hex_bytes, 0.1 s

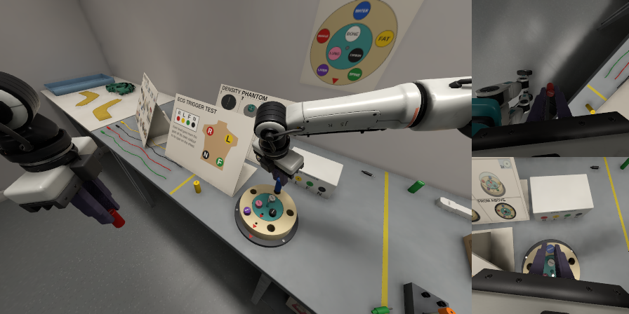R 146 393 339, 29 93 23, 63 0 -78, 20. L -290 333 186, 0 100 0, -17 0 99, 20. Base. Head 0 41. Camera 513, 0 66 75, 100 0 0

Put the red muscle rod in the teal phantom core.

7ED805823800800800EF3800800800800800800EF5800800800800800
